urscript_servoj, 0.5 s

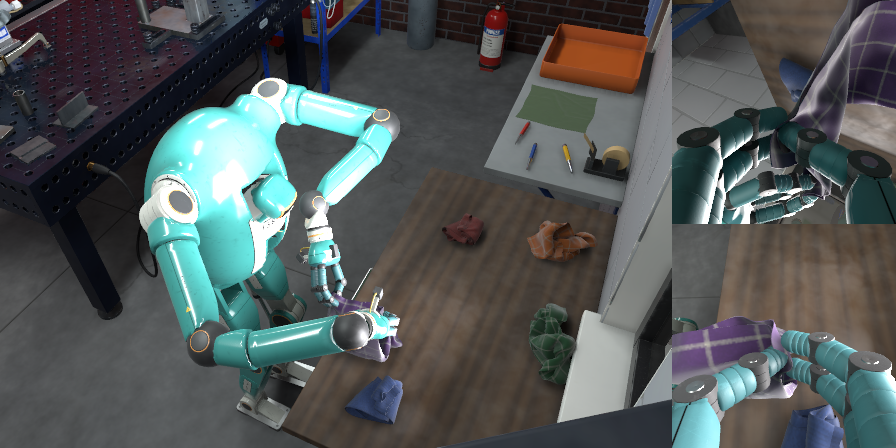R joints 55 52 -28 80 104 -84 28, 520 -183 982, 0 70 -71, 100 0 1, 0, tips 0 -6 142, 12 6 144, -12 8 145. L joints 95 25 -84 114 -140 58 -155, 395 -179 980, 46 -58 -68, 30 82 -49, 0, tips 0 5 142, 12 -6 144, -12 -7 144. Torso joints 486. Base. Camera 806 -933 2078, -33 63 -70, 91 42 -4
servoj([0.9544, 0.9119, -0.4837, 1.4028, 1.8201, -1.4710, 0.4970]) # right
rq_move(255) # right
set_thumb([0.000, -0.006, 0.142]) # right
set_index([0.012, 0.006, 0.144]) # right
set_middle([-0.012, 0.008, 0.145]) # right
servoj([1.6561, 0.4434, -1.4613, 1.9823, -2.4424, 1.0203, -2.7063]) # left
rq_move(255) # left
set_thumb([0.000, 0.005, 0.142]) # left
set_index([0.012, -0.006, 0.144]) # left
set_middle([-0.012, -0.007, 0.144]) # left
set_torso([0.486])
set_base([0.000, 0.000, 0.0000])

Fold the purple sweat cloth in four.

servoj([0.8871, 0.9242, -0.4715, 1.3109, 1.8261, -1.4816, 0.3493]) # right
set_thumb([0.000, 0.008, 0.134]) # right
set_index([0.012, -0.006, 0.138]) # right
set_middle([-0.012, -0.007, 0.138]) # right
servoj([1.6274, 0.3028, -1.5423, 1.8437, -2.5878, 0.9706, -2.6169]) # left
set_thumb([0.000, -0.011, 0.133]) # left
set_index([0.012, 0.006, 0.138]) # left
set_middle([-0.012, 0.006, 0.138]) # left
